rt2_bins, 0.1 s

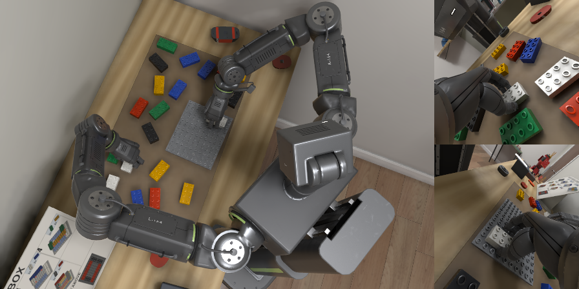R 356 -105 31, 0 0 -100, -34 94 0, 25, tips 12 20 104, 21 58 105, 4 58 104, -8 35 48, -19 34 43. L 459 188 29, 0 0 -100, 92 38 0, 27, tips 13 -19 105, 20 -59 106, 5 -59 105, -9 -36 47, -18 -35 42. Base. Camera 137 322 1346, 12 -27 -96, -73 -67 10

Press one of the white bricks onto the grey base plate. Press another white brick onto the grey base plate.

0 129 128 127 128 128 128 223 129 129 128 128 128 128 128 128 128 128 128 128 128 128 128 128 128 128 128 128 128 217 128 128 128 128 128 128 128 128 128 128 128 128 128 128 128 128 128 128
